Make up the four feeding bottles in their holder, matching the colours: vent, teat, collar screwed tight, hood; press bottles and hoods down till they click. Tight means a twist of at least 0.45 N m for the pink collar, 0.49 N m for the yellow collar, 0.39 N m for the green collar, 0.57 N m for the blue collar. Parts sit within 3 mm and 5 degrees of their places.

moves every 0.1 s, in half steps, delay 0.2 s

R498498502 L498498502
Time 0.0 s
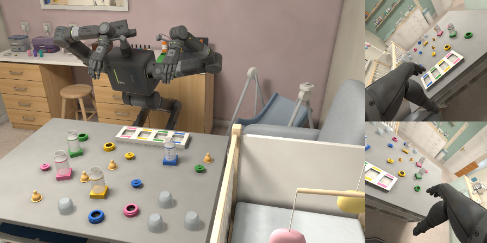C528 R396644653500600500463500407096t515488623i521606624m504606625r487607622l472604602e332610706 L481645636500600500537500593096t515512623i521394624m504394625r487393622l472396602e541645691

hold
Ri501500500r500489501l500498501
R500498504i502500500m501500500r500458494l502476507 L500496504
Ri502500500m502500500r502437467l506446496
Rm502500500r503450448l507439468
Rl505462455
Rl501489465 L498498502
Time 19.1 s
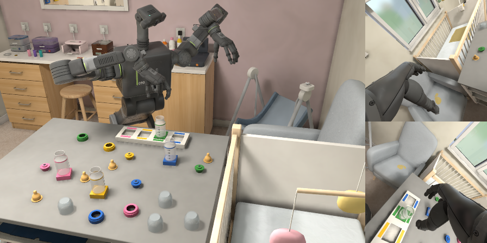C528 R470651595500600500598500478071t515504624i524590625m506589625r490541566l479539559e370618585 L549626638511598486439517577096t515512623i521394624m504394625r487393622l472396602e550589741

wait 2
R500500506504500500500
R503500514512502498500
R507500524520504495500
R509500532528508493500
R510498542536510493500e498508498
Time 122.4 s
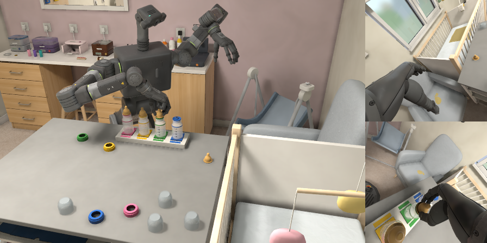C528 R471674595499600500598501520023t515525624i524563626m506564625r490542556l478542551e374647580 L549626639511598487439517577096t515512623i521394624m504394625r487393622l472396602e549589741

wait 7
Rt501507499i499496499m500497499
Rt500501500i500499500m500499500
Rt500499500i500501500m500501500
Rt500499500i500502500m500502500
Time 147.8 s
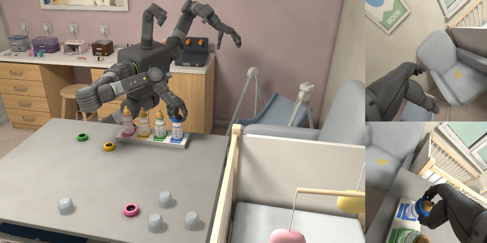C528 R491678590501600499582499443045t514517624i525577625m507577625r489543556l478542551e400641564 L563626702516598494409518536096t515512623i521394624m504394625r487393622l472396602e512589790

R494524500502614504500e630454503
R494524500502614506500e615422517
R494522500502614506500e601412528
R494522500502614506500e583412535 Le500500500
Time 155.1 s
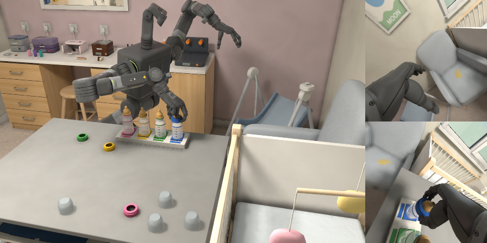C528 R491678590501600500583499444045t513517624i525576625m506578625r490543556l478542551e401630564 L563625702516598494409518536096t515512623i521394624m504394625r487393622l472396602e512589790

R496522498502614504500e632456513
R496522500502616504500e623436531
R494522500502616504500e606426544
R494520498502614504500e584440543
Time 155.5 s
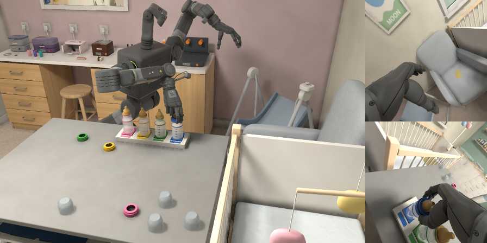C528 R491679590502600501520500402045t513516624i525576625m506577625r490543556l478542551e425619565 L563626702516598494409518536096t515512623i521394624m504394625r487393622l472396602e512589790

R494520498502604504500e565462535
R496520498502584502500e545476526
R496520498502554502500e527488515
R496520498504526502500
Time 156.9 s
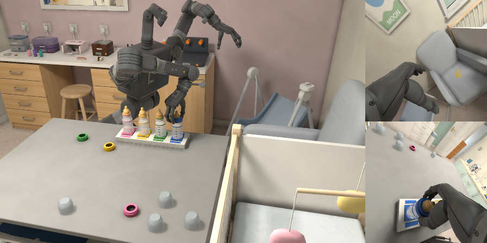C528 R491679590501600500431501428049t513513624i525577625m506578625r490543556l478542551e445604575 L563626702516598494409517536096t515512623i521394624m504394625r487393622l472396602e512589790

R498494500500390500500t500495500i499506500m500505500r500497503
R498494500500388500500t501497500i499504500r500498506l501498505e405518474
R498494500500386500500r500499504l501499504
R498494500500386500500t501501500
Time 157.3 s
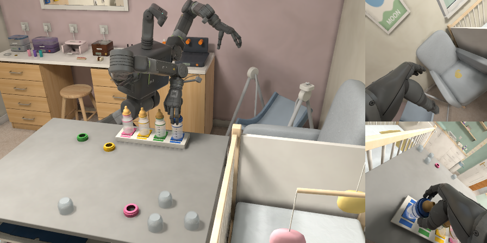C528 R491679590500600501486501401058t513509624i525583625m506583625r490541557l478541552e435604572 L563625702516598494409518536096t515512623i521394624m504394625r487393622l472396602e512589790

R498496500500388500500r500501504l500500502
R498494500500392500500r500500504
R498494500500396500500l500500502
R500494498500404498500r500500502l500500502
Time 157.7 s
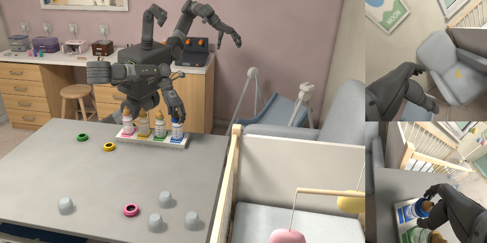C528 R491678590499600501561501421060t514509624i524584625m506584625r490540562l479540556e411615567 L563625702516598494409518536096t515512623i521394624m504394625r487393622l472396602e512590790

R500496498502406498500
R500498498502408500500
R502496500500408500500l501500501
R502498500500408500500
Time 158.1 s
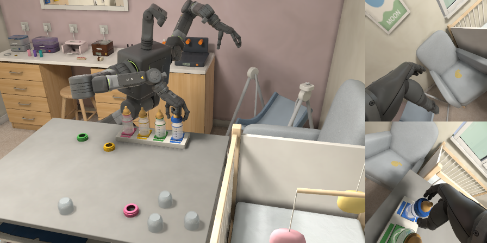C528 R491677590499600500598501479060t514509624i524584625m506584625r490540566l478540558e394629567 L563625702516598494409518536096t515512623i521394624m504394625r487393622l472396602e512590790

R502498500500408500500e525514487
R500500498500400500500
R500500500500392500500
R502498500500386498500
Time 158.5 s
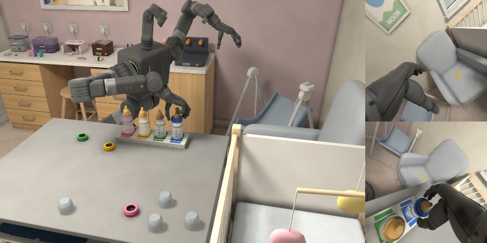C528 R491677590499600500591501541060t514509624i524584625m506584625r490541566l479540559e394632566 L563625702516598494409518536096t515512623i521394624m504394625r487393622l472396602e512590790

R500500502500386498500
R500500502500386500500
R500498502500384500500e604488496
R502498502500400500500
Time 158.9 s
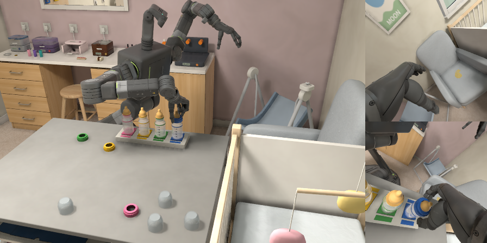C528 R491677589500600499537501593060t514509624i524584625m506584625r490541566l479540559e409631563 L563625702517598494409518536096t515512623i521394624m504394625r487393622l472396602e512590790

R500498502500422500500e570484507
R498500502498450500500 Le502500500
R498498500498478500500e522486505
hold
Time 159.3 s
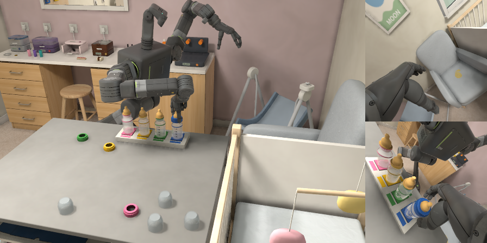C528 R491677590500600500469500595060t514509624i524584625m506584625r490541566l479540559e427629562 L563626702516598494408517536096t515512623i521394624m504394625r487393622l472396602e512589790

hold
hold
hold
Rt501502500i500499500
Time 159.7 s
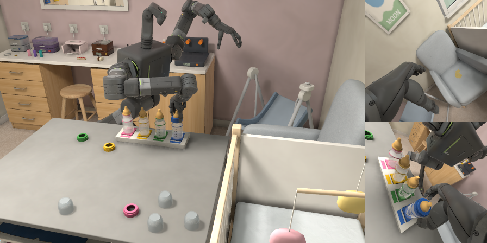C528 R491677590500600499460500591060t514509624i524584625m506584625r490541566l479540559e430627563 L563625702516598494408517536096t515512623i521394624m504394625r487393622l472396602e512588791

R498500502t501506500i500495500m500495500
R498502502
R498504502502500500500t500505500i500495500
R498504500t500504500i500495500m500496500
R498504500t500499500i499500500
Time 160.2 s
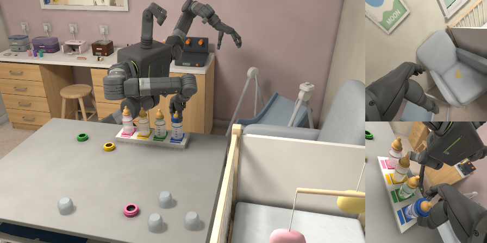C528 R491677590500600499460501592052t515514624i524580625m506581625r490541566l479540559e429627563 L563626702516598494408517536096t515512623i521394624m504394625r487393622l472396602e512589791

R500504500t500504500i499498500m500499500
R500506500t501518498i499491499m500493499r500500498l500500498
R500506498t502531493i499485497m500487497r500500497
R498508500t502534491i499483497m500485496l500500497
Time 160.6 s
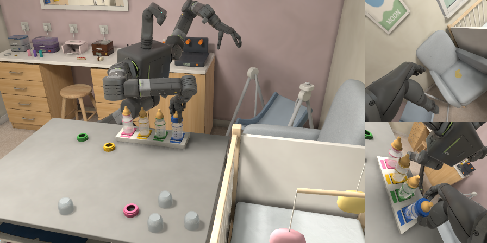C528 R491678590500600500460500592050t515514624i524579625m506579625r490541566l479540559e429628563 L563625702516598494409518536096t515512623i521394624m504394625r487393622l472396602e512588791

R498510500500504500500t503534491i498481497m500484496r500500497
R498518498500522500500r500500497l501500498
R496526496500548500500t503534490l501501498
R496526496498580500500r500500497l500501498
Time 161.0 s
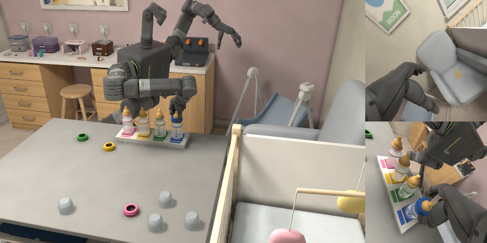C528 R491678590500600500461500592046t515517624i524577625m506578624r490540563l479540556e429628563 L563625702516598494409518536096t515512623i521394624m504394625r487393622l472396602e512588791

R496526496500602502500e408518496
R496526496500614502500r499500497l500500498e396514504
R496526496502616502500e396518510
R496526496500616502500r500501498l500501498e401518516
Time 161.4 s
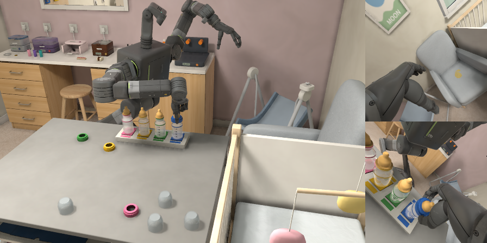C528 R491679590501600499508500600045t514517624i524577625m506578624r491540560l479541554e417630562 L563626702516598494409518536096t515512623i521394624m504394625r487393622l472396602e512589790

R496526496500612502500
R496526498500602502500
R496526498502596502500r499501499
R496526498502592502500
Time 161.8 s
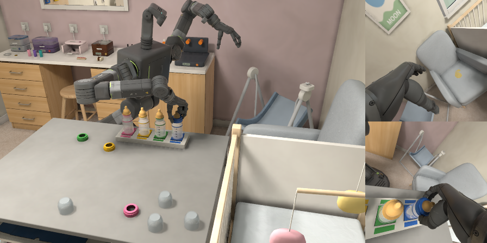C528 R491679590501600499577500564045t513517624i524577625m506578624r490541557l478541552e398633565 L562625702517598494409518536096t515512623i521394624m504394625r487393622l472396602e512589791

R496526498502590502500
R496526498502590502500r500501499l500500499
R496526498502594504500e532478493
R496524498502598504500e559468486
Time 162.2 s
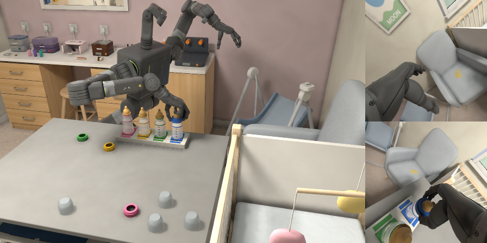C528 R491679590501600500600499505045t513517624i525577625m506578624r490542556l478542552e391635567 L563625702516598494409518536096t515512623i521394624m504394625r487393622l472396602e512589790

R498522498502600504500
R498518500502610504500
R498514498502614504500
R500512498500612502500e636452503
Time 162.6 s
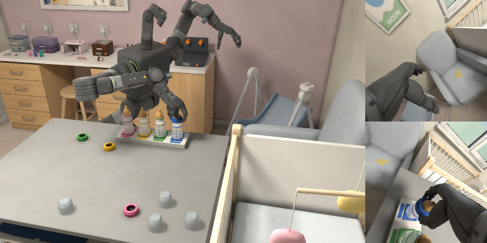C528 R491679590501600500582499442045t513517624i525577625m506578624r490543556l478542551e401629564 L563626702516598494409518536096t515512623i521394624m504394625r487393622l472396602e512590790

R500512498500600502500e618458513
R500512498500576502500e585456519
R498510498502556502500e555460520
R498510498502544502500e541470518
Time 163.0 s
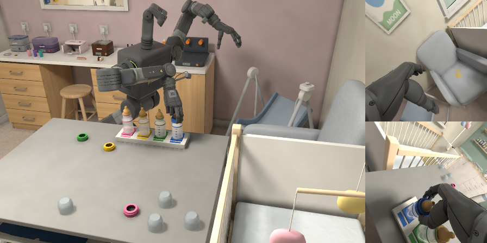C528 R491679590501600500521500402045t513517624i524577625m506578624r490543556l478542551e426619565 L563625702517598494409518536096t515512623i521394624m504394625r487393622l472396602e512589790

R498512498502536502500e533476515
R496510498500528502500e525480513
R496510498500520502500e518482511
R496510498502512502500t511534491m498483496
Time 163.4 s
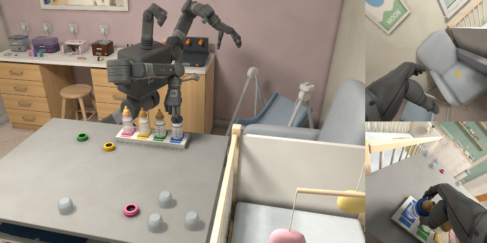C528 R492679590501600500489500401045t510517623i525576625m507578624r490543556l478542551e435611569 L563626702516598494408518536096t515512623i521394624m504394625r487393622l472396602e512589790

hold
R494510498t514534491
hold
hold
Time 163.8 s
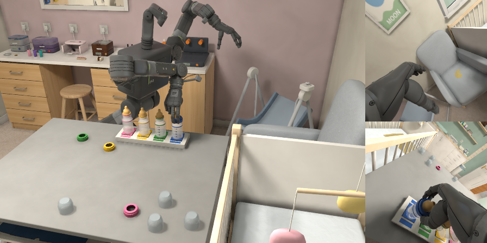C528 R492679590500600499481499402045t508517623i525576625m506578625r490543556l478542551e437609570 L563626702516598494408518536096t515512623i521394624m504394625r487393622l472396602e512589790

R496512498502508500500
R496512498502514500500t514535490
R496510498502522502500
R496510498502528502500
